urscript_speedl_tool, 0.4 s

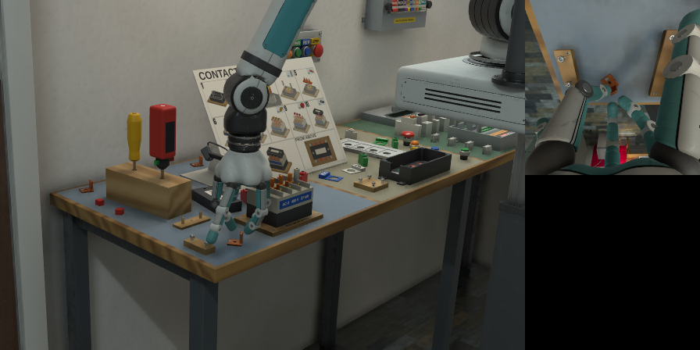R -18 506 1275, 0 100 0, 99 0 -12, 18, tips 0 -17 146, 112 -36 130, 10 14 147, -10 14 146, -113 -37 129. Base. Camera 548, 1 30 95, 100 -4 0

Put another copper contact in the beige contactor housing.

speedl(in_tool([0.003, 0.003, 0.039, 0.00, 0.00, 0.00]), a=5)
rq_move(225)
set_thumb([0.000, 0.000, 0.000])
set_index([0.000, 0.000, 0.000])
set_middle([0.000, 0.000, 0.000])
set_ring([0.000, 0.000, 0.000])
set_little([0.000, 0.000, 0.000])
set_base([0.000, 0.000, 0.000])
